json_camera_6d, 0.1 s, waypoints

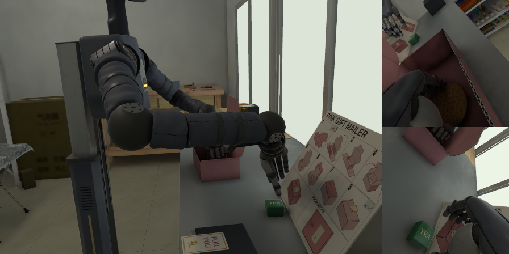R 234 159 827, 30 93 21, 10 -25 96, 68, tips 15 5 124, 21 88 125, 4 88 125, -13 89 121, -28 91 108. L 89 150 1221, 6 98 21, -20 -20 96, 78, tips 15 -5 125, 21 -99 126, 4 -97 125, -13 -95 122, -28 -95 107. Base. Camera 442, -6 -97 -22
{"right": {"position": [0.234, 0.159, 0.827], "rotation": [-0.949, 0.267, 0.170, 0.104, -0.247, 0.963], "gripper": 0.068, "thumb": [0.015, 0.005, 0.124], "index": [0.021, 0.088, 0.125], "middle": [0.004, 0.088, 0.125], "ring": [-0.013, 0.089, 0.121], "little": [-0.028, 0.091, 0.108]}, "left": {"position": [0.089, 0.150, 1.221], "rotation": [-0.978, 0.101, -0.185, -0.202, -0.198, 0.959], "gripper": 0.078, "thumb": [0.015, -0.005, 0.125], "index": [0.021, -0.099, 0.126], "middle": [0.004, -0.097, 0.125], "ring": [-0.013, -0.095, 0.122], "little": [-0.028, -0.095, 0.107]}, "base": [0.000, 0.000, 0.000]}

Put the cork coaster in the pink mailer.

{"right": {"position": [0.233, 0.191, 0.835], "rotation": [-0.949, 0.267, 0.170, 0.104, -0.246, 0.964], "gripper": 0.065, "thumb": [0.015, 0.007, 0.124], "index": [0.021, 0.085, 0.125], "middle": [0.004, 0.086, 0.125], "ring": [-0.013, 0.086, 0.121], "little": [-0.027, 0.089, 0.109]}, "left": {"position": [0.089, 0.151, 1.221], "rotation": [-0.978, 0.100, -0.185, -0.202, -0.196, 0.960], "gripper": 0.064, "thumb": [0.015, -0.006, 0.125], "index": [0.020, -0.099, 0.126], "middle": [0.004, -0.096, 0.125], "ring": [-0.013, -0.095, 0.122], "little": [-0.028, -0.096, 0.106]}, "base": [0.000, 0.000, 0.000]}
